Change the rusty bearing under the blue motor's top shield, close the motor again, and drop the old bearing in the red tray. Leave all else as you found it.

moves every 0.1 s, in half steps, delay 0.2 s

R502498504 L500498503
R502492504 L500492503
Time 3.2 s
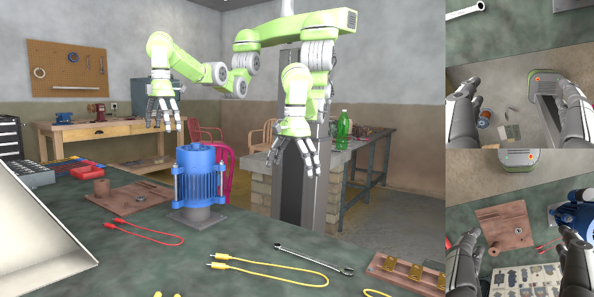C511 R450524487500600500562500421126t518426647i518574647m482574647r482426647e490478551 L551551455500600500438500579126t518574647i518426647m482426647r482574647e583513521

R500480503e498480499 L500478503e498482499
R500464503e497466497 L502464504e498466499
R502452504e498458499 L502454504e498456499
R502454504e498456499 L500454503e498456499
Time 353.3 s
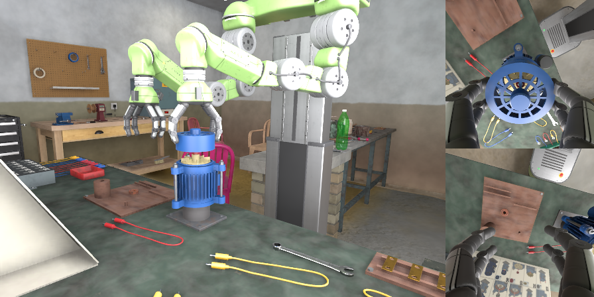C511 R435530486498600496590500457098t518444648i518558649m482558649r482442649e488498537 L481527447500600500594500533094t519556648i518446647m482445647r482557646e549483479

Li505562483m505561484r505435483
Rt500499500 Li505562483m505562484r505435483
L503500500i505563483m505562484r505435483
L503502500i505562483m505562484r505435483
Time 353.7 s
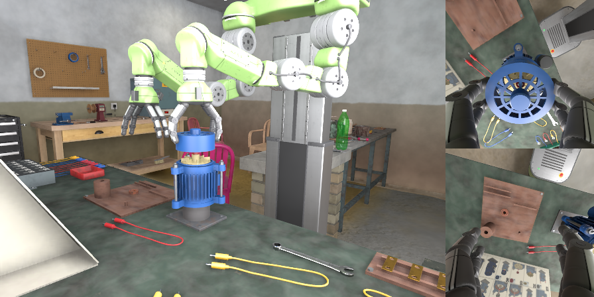C511 R435530486498600496590500457126t518426646i518574647m482574647r482426647e488498537 L480527447500600500594500533094t519556648i518446647m482445647r482557646e549483479

L504506501i505562483m505561484r505436483
L503510503i505562483m505561484r505435483
L503518503i505562483m505561484r505435483
L502524501i505562484m506561485r505436484
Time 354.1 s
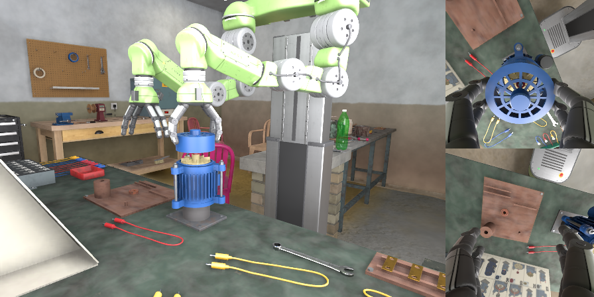C511 R435530486498600496590500457126t518426647i518574647m482574647r482426647e488498537 L481528447500600500594500533094t519556648i518446647m482445647r482557646e549483479

L503530500t498462496i505562484m506561485r505436484
L503532500i505562483m506561484r505435483
L504528501i505562483m506562484r505435483
L504520501i505562483m506562484r505435483
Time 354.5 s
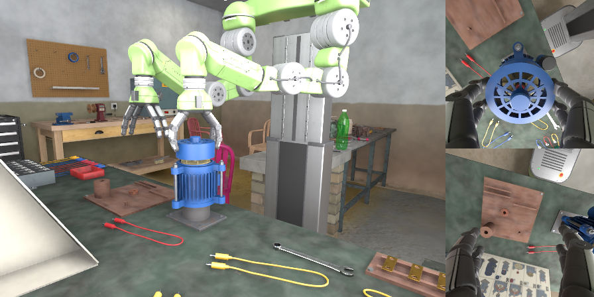C511 R435530486498600496590500457126t518426647i518574647m482574647r482426647e488498537 L481534447500600500594500533094t519556648i518446647m482445647r482557646e549487479

L503516500i505562484m506561485r505435484
L503522500i505562484m506561485r505436484
L503530500i505562484m506561485r505436484
L503534500t500460496i500561484
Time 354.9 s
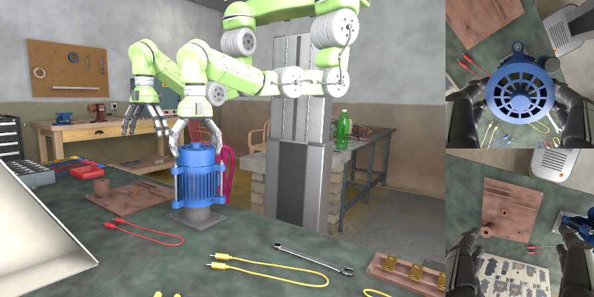C511 R435530487498600496590500457126t518426647i518574647m482574647r482426647e488498537 L481537447500600500594500533094t518557647i518446647m482445647r482557646e550489479

L504536498
L504538498
Li500560484m500560485r500437485
hold
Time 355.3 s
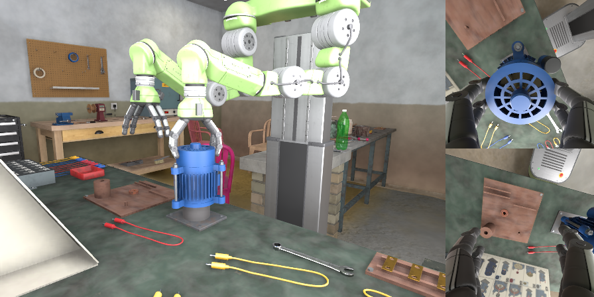C511 R436530487498600496590500457126t518426647i518574647m482574647r482426647e488498537 L480538447499600500594501533094t519557647i518446647m482445647r482557646e549489479

Lt499461496i500559485m500559486r500438486
hold
Lt499462497i500558486m500558487
Lr500439487
Li500557486m500557487
L504534501
L504528501
L503520500
L504510501
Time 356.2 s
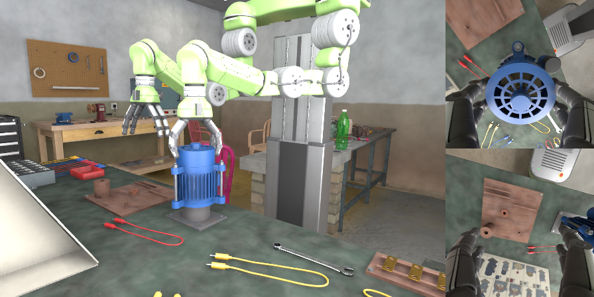C511 R436530487498600496590500457126t518426647i518574647m482574647r482426647e488498537 L480538447500600500594501533094t519557647i518446647m482446647r482557646e549489479

L504500501
L503494500
hold
L504492501
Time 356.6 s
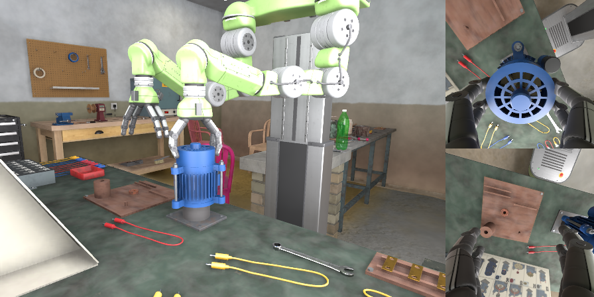C511 R435530486498600496590500457126t518426647i518574647m482574647r482426647e488498537 L480537447500600500595500533094t520557647i518446647m482446647r482557646e549489479

hold
hold
hold
L503494500t499480501i500531498m500531499r500467499
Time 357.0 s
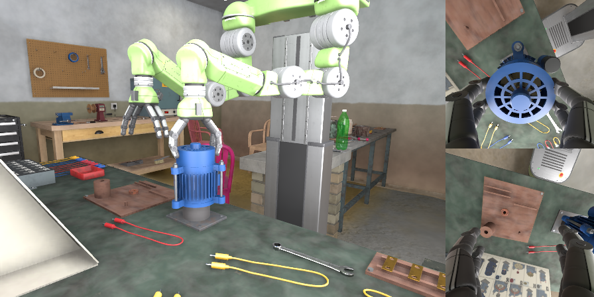C511 R435530486498600496590500457126t518426647i518574647m482574647r482426647e488498537 L480537447500600500594500533094t520557647i518446647m482445647r482557646e550489479

Lt500501500i500500501m500501500r500500501
Li500499500m500499500r500501500
Lt500501500i500499500m500499500r500501500
Lt500501500i500499500m500499500r500501500
Lt500502500i500498500m500498500r500501500
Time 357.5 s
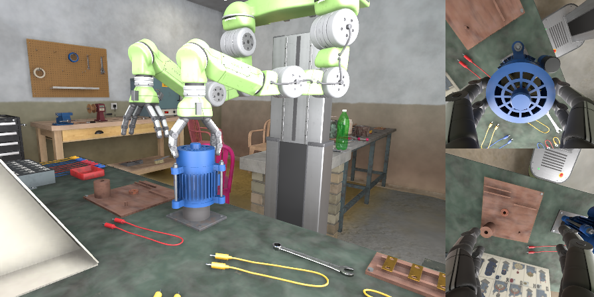C511 R435530486498600496590500457126t518426647i518574647m482574647r482426647e488498537 L480537447500600500594500533099t520559647i518444647m482443647r482560647e550488479

Lt499508500i500491500m500491500r500508500
L504500501t499511499i500488500m500488500r500511500
Lt499507500i500491500m500491500r500508500
Lr500501500
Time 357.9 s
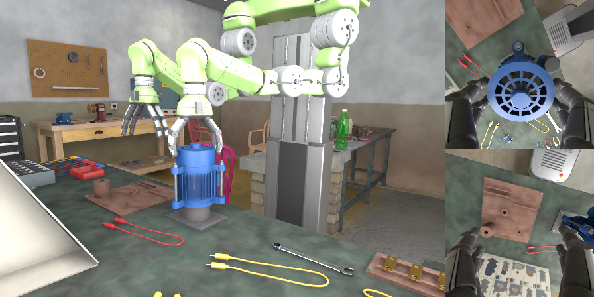C511 R435530486498600496590500457126t518426647i518574647m482574647r482426647e488498537 L480537447500600500594500533110t519565647i518439647m482438647r482565647e549488479

Rt500503500i500497500m500497500r500503500 Lt500499500
R498498506t500509500i500492500m500492500r500508500 L503496503
R489500509500502500500t500512500i500488500m500488500r500511500 L502490501
R474510517501506498500t500511500i500489500m500489500r500511500 L503478500
R463524524503510500500t500508500i500489500m500489500r500510500 L506464500
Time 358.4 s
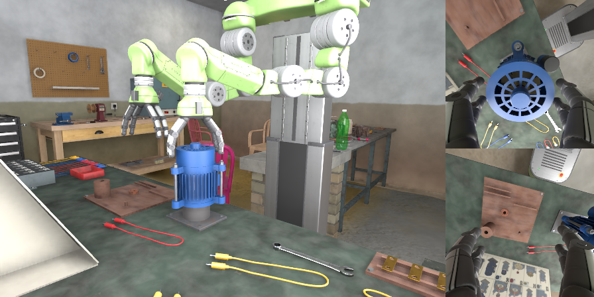C511 R435530487498600496590500457125t518429647i518570647m482570647r482430647e488498537 L481536447500600500594500533121t519569647i518432647m482431647r482568647e550488479

R459542526503512500500t500506500i500489500m500489500r500510500 L516450490500504500500
R463558524500514500500t500505500i500489500m500489500r500510500 L535444478500508500500
R473570519500516500500t500505500i500489500m500489500r500510500 L562460459500510500500e529492488
R484574512503514500500t500507500i500489500m500489500r500511500e496536502 L583484445500512500500e542510486
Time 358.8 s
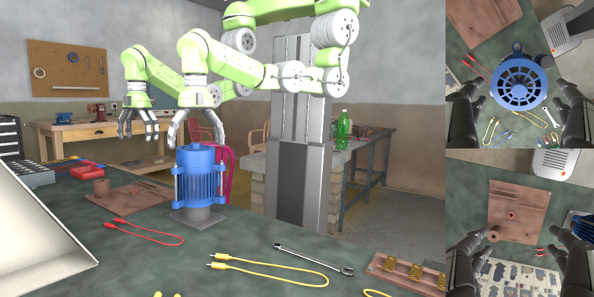C511 R428534490499600497588500452101t518441647i518558647m482558647r482441647e484501537 L481531446500600500595500533121t519569647i518432647m482431647r482568647e550484479

R489576509503512500500t500508500i500489500m500489500r500511500e499512502 L595496437501514498500e544514486
R493576505502512501500t500508500i500489500m500489500r500511500e506504508 L596496435501514498500e542516486
R499584504502514501500t500508500i500488500m500488500r500511500e506508505 L595502437498512499500e537520485
R499582504500512500500t500508500i500488500m500488500r500512500e504508501 L592502437498512499500e534516485
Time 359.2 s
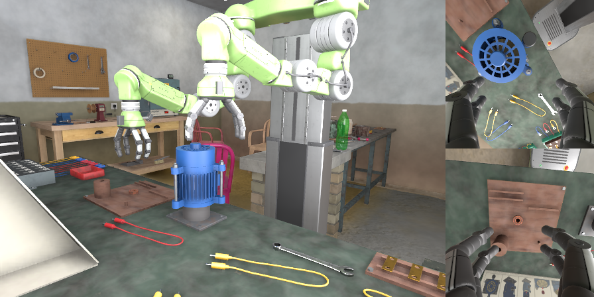C511 R422552494500600499582499442078t518450647i518543647m482543647r482455647e483508539 L497524435499600500597501523121t519569647i518432647m482431647r482568647e559484476

R500574503499508502500t500509500i500488500m500488500r500512500e502506501 L592500437500514497500e533510484
R502566501t500510500i500494500m500494500r500512500 L592500437500514497500
R503544500499502502500t500512499i500494499m500494499r500506499 L592502437500514500500
R502522501t500512499i500496499m500496499r500505499 L594504438500514500500
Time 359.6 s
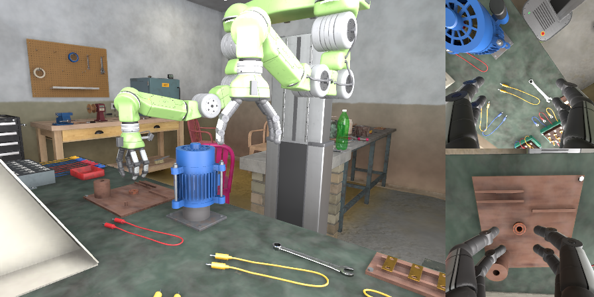C511 R421569495501600500576499435055t518460647i518530647m482530647r482468647e484509540 L517524421500600500599500514121t519569647i518432647m482431647r482568647e567488473

R503508503t500502499i500495499m500495499r500505499 L594502438498514499500
Rt500508498i500484496m500484496r500517496 L592502440498514499500
Rt500503500i500499500m500499500r500501500 L592504440498514499500
Ri500502501m500502501 L591506438498514499500
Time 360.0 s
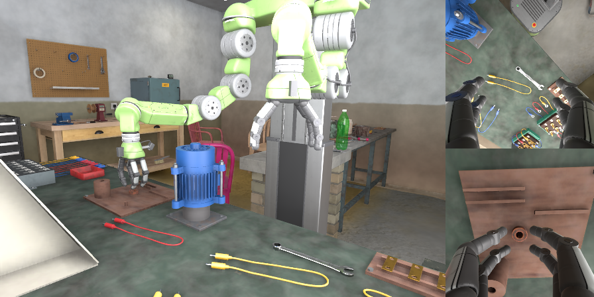C511 R421576495501600500576499435036t518472646i518524646m482524646r482476646e484511540 L537525407499600501600501503121t519569647i518432647m482431647r482568647e574489469

Ri500506502m500506502r500494502e498502499 L589510437498514499500e522498463
Rt500502501i500504501m500504501r500496501 L588512439498514499500e524492463
L583516445498514499500e525494466
Rm500501500 L572520454498512499500e521496470
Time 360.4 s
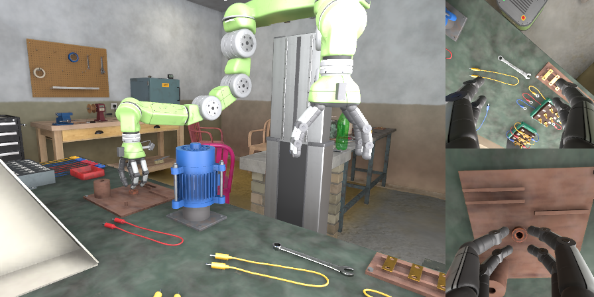C511 R421576495500600500576500435031t518475646i518522646m482522646r482479646e484511540 L557526393499600501600501492121t519569647i518432647m482431647r482568647e579490462

L548520470498508499500e514502481
L524518484497506497500e506506490
L510510495
L502502501
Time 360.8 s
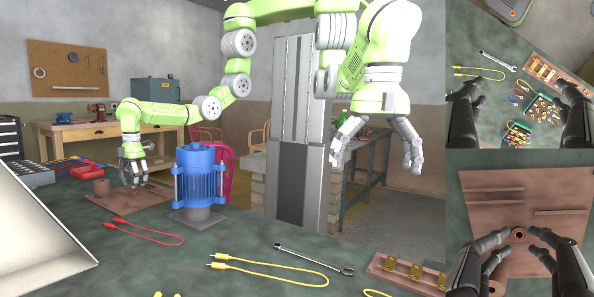C511 R421576495500600500576500435030t518477647i518523647m482523647r482477647e484512540 L572531382500600501599501483121t519569647i518432647m482432647r482568647e584489455

hold
L499500502499500502500
hold
hold
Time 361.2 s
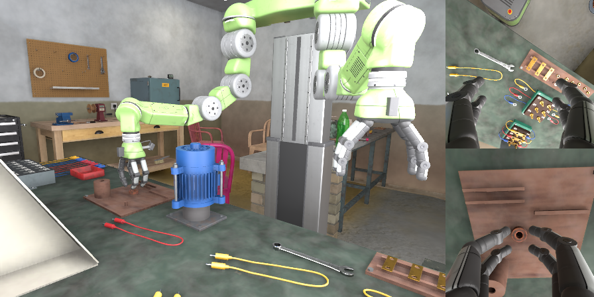C511 R421576495500600500576500435030t518477647i518523647m482523647r482477647e484512540 L573532381501600500598500481121t519569647i518432647m482432647r482568647e584490455

hold
hold
L499496504
R499500502
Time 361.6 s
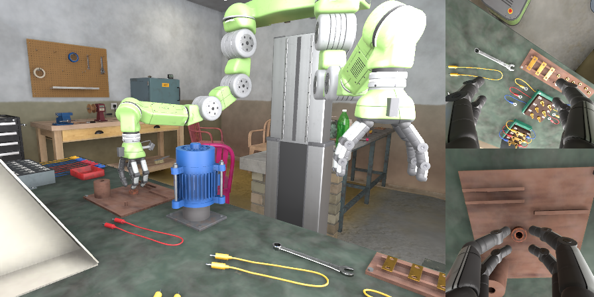C511 R421576495500600500576500435030t518477647i518523647m482523647r482477647e484512540 L573533381500600500598500481121t519569647i518432647m482432647r482568647e584490455

L499498504
R500498503
hold
hold
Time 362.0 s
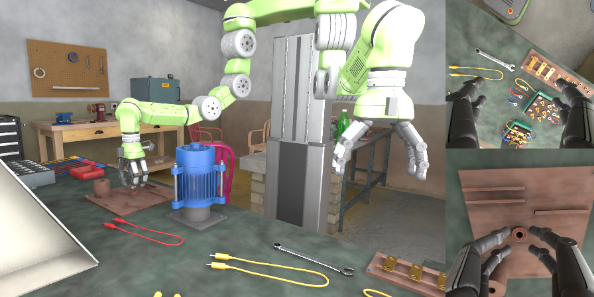C511 R421576495500600500576500435030t518477647i518523647m482523647r482477647e484512540 L573532381500600500598500481121t519569647i518432647m482432647r482568647e584490455

R500502503
R500504503
R500510503
R500516503
R500518503
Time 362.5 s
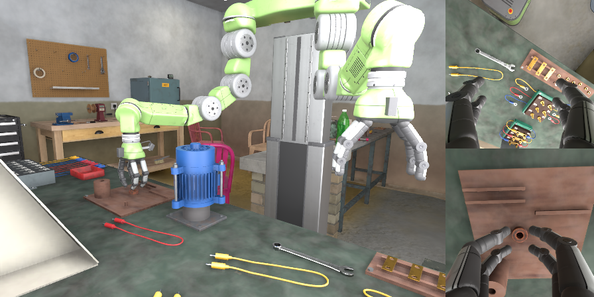C511 R421577495500600500576500435030t518477647i518523647m482523647r482477647e484512540 L573532381500600500598500481121t519569647i518432647m482432647r482568647e584490455

R500518503
R502512501
R502506501
hold
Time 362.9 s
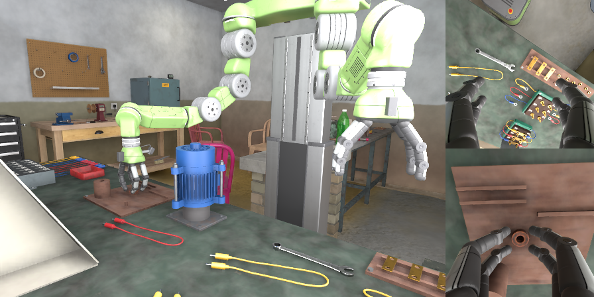C511 R421581495500600500576500435030t518477647i518523647m482523647r482477647e484513540 L573532381500600500598500481121t519569647i518432647m482432647r482568647e584490455

hold
hold
Rt500505500i500495500m500495500r500505500
hold
Rt500505500i500495500m500495500r500505500
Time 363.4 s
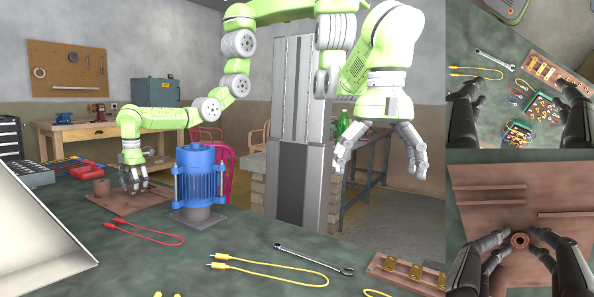C511 R421582495500600500576500435030t518477647i518523647m482523647r482477647e484513540 L573532381500600500598500481121t519569647i518432647m482432647r482568647e584490455

Rt500505500i500495500m500495500r500505500
Rt500505500i500495500m500495500r500505500
Rt500505500i500495500m500495500r500505500
Rt500505500i500495500m500495500r500505500
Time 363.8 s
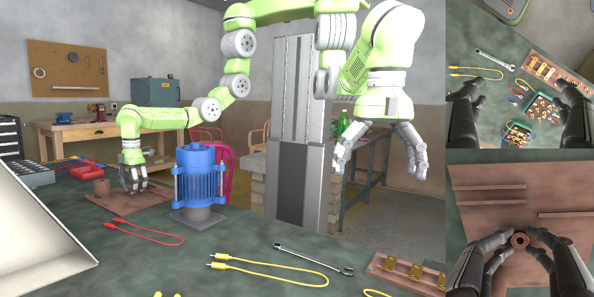C511 R421582495500600500576500435017t518484647i518517647m482517647r482483647e484513540 L573532381500600500598500481121t519569647i518432647m482432647r482568647e584490455

Rt500503500i500495500m500498500r500501500
Rt500503498i500495498m500495498r500505498
Rt500506497i500491496m500490496r500510496
Rt500509496i500488494m500486494r500514494
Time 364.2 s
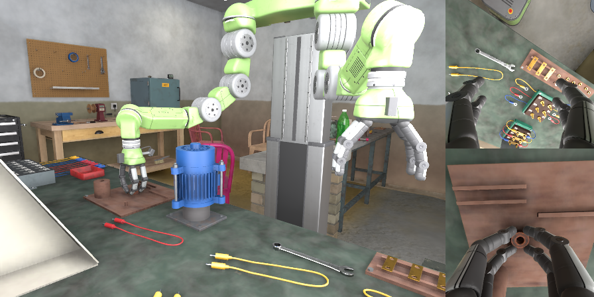C511 R421582495500600500576500435010t518488647i518513647m482514647r482486647e484513540 L573532381500600500598500481121t519569647i518432647m482432647r482568647e584490455

Rm500488495
Rt500509496i500488495m500488495r500512495
hold
hold
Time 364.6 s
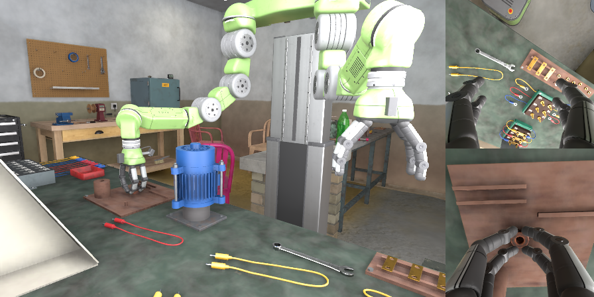C511 R421582495500600500576500435006t519490646i518511646m482510645r482490645e484513540 L573532381500600500598500481121t519569647i518432647m482432647r482568647e584490455

R500500503t499508497
R500496503
R500484503
R499470504
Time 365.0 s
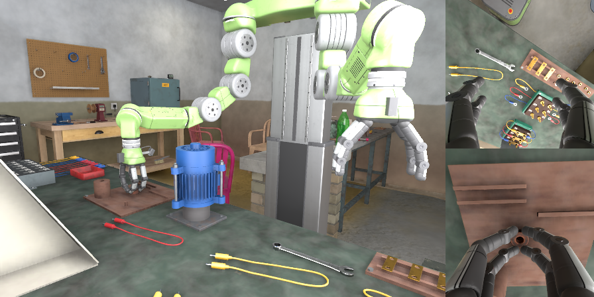C511 R421581495500600500576500435005t519490646i518511646m482508645r482491645e484513540 L573532381500600500598500481121t519569647i518432647m482432647r482568647e584490455

R484458515
R467454532
R447464552
R432480566500498500500
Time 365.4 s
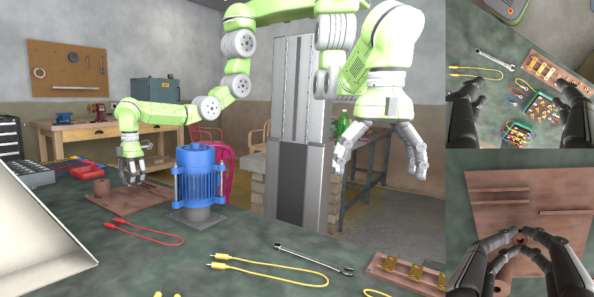C511 R419575497500600500576500435005t519491646i518511646m482508645r482491645e483512540 L573532381500600500598500481121t519569647i518432647m482432647r482568647e584490455

R424492572
R423494573
R424496572
R427496572
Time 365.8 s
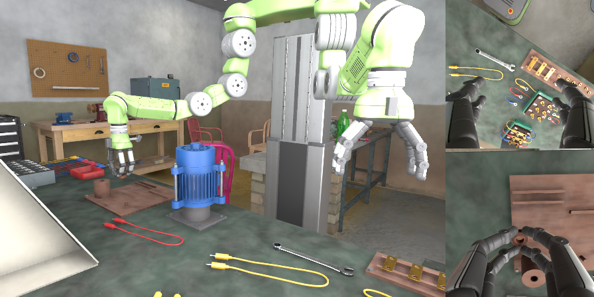C511 R404571511501600499576499436005t519491646i518511646m482508645r482491645e475508543 L573532381500600500598500481121t519569647i518432647m482432647r482568647e584490455

R431496567502498501500
R440496559
R458496543
R475496526
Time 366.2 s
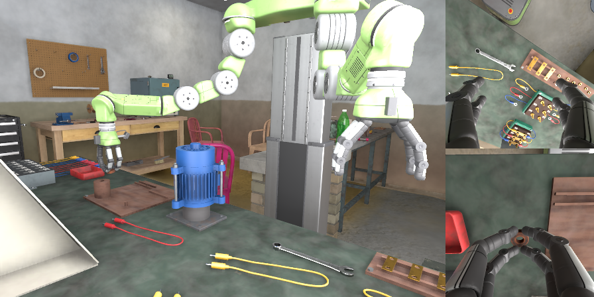C511 R390571524501600500577499436005t519491646i518511646m482508645r482491645e463502547 L572532382500600500598500481121t519569647i518432647m482432647r482568647e584490455

R491498511
R499498504
hold
hold
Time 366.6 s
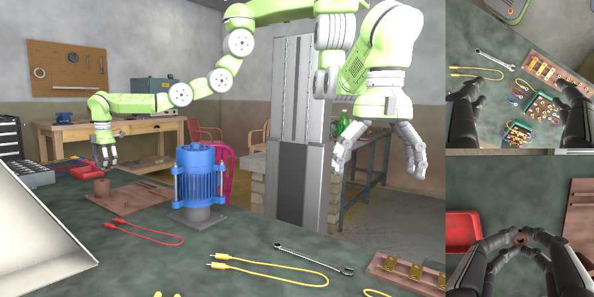C511 R383570531501600500577499436005t519491646i518511646m482508645r482491645e457499549 L572532382500600500598500481121t519569647i518432647m482432647r482568647e584490455

hold
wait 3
R503496500
hold
hold
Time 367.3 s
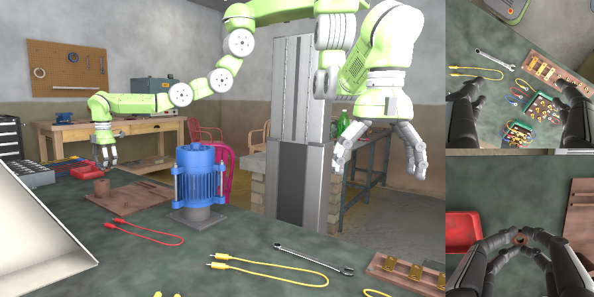C511 R383570531500600500577500436005t519491646i518511646m482508645r482491645e457499549 L572532382500600500598500481121t519569647i518432647m482432647r482568647e584490455

hold
B500497500
B500487500
B500474500
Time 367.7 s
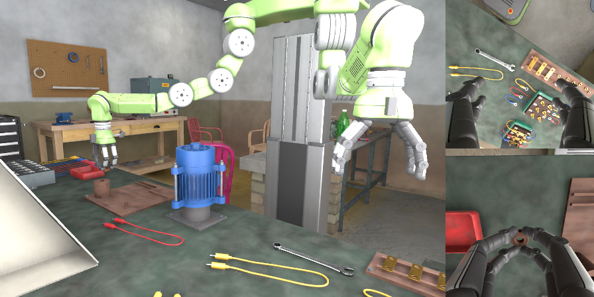C511 R383570530500600500577500436005t519491646i518511646m482508645r482491645e457499549 L572532382500600500598500481121t519569647i518432647m482432647r482568647e584490455

B500462500
B500453500
B500448499
R499502504 B500449499
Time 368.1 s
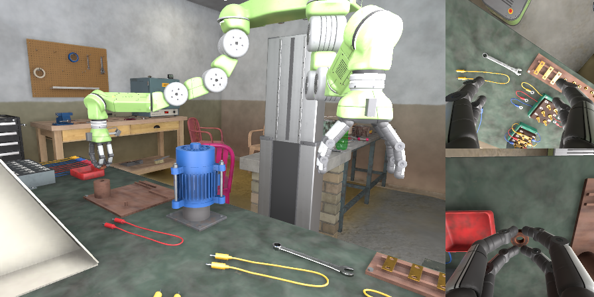C511 R374570538500600500577500436005t519491646i518511646m482508645r482491645e450499555 L564533389499600500598501481121t519569647i518432647m482432647r482568647e577490462

B500454500
B500463500
B500474500
B500488500
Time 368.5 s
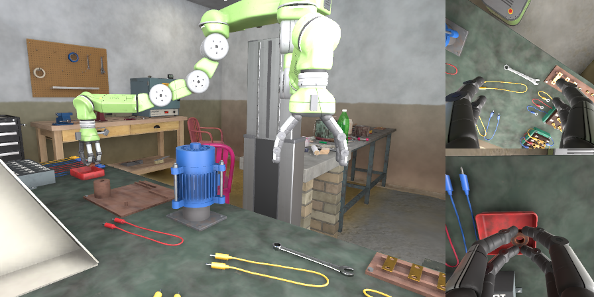C511 R356571554501600500577499436005t519491646i518511646m482508645r482491645e434499570 L545532405500600499598500481121t519569647i518432647m482432647r482568647e560490476

hold
hold
hold
hold
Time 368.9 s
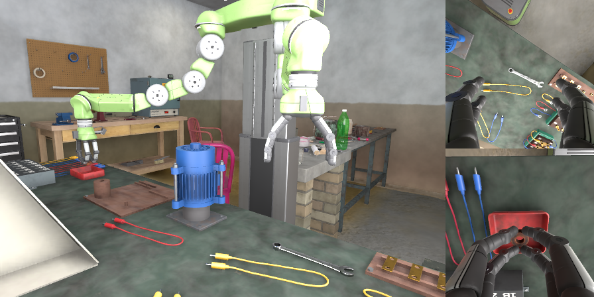C511 R354570556500600500577500436005t519491646i518511646m482508645r482491645e429499574 L543532407500600500598500481121t519569647i518432647m482432647r482568647e555490480

hold
hold
hold
hold
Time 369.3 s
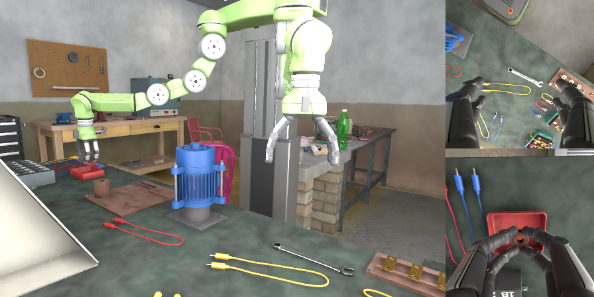C511 R354570556500600500577500436005t519491646i518511646m482508645r482491645e428499574 L543532407500600500598500481121t519569647i518432647m482432647r482568647e555490481

hold
R503498500
R500504500
R495512503
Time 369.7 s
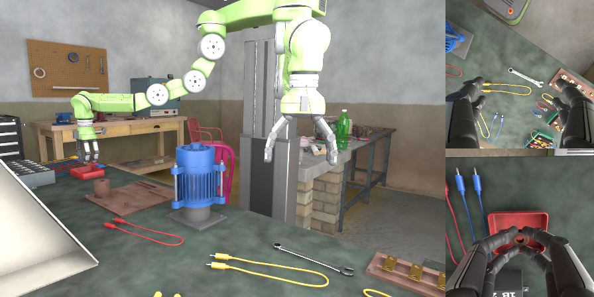C511 R354570556500600500577500436005t519491646i518511646m482508645r482491645e428499574 L543532407500600500598500481121t519569647i518432647m482432647r482568647e555490481

R492520503
R493526502
R497530500
R502530501
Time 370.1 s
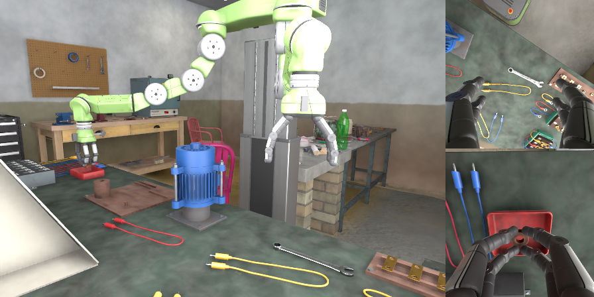C511 R352574556501600500577500436005t519491646i518511646m482508645r482491645e426498574 L543532407500600500598500481121t519569647i518432647m482432647r482568647e555490481

R502524501
R502516501
R502510501
R502504501
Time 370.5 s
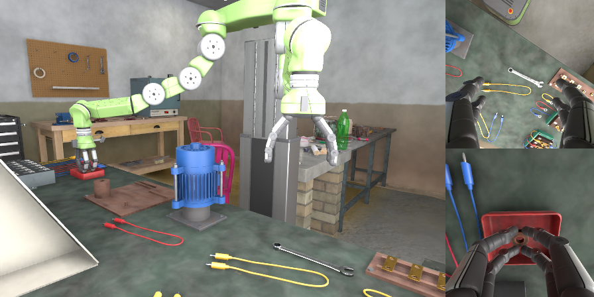C511 R352580556501600500577500436005t519491646i518511646m482508645r482491645e424498574 L543532407500600500598500481121t519569647i518432647m482432647r482568647e555490481

hold
hold
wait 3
R503496503
hold
